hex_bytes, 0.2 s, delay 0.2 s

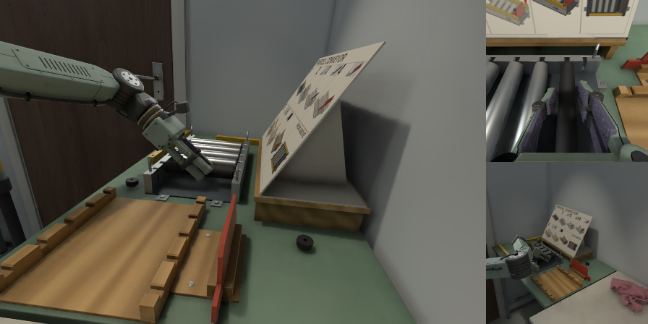R -81 222 532, 75 66 -6, -9 1 -100, 39. Base. Camera 268, 3 36 93, 100 -7 0

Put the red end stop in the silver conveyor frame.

90089077973E8048ADD93800800800
